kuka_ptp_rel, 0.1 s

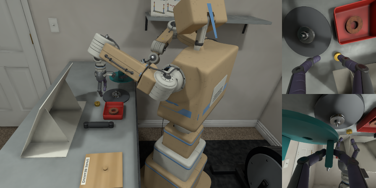R joints 109 5 -110 112 -37 -44 54, 455 76 148, 65 56 -51, -66 75 -2, 11, tips 0 -13 145, 0 14 146. L joints 114 15 -121 75 -71 27 90, 475 216 80, 0 0 -100, -52 85 0, 46, tips 0 32 146, 0 -31 146. Torso joints 456. Base. Camera -258 780 653, 52 -67 -54, -77 -63 4

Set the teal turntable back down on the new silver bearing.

R: PTP_REL {A1 -1.13, A2 -3.35, A3 -0.47, A4 -2.45, A5 1.01, A6 -0.02, A7 -1.10}
R: GRIP(0.0)
L: PTP_REL {A1 -1.25, A2 1.58, A3 0.28, A4 -0.88, A5 -0.43, A6 -0.94, A7 4.38}
L: GRIP(47.2)
SET_torso({t1 2.0})
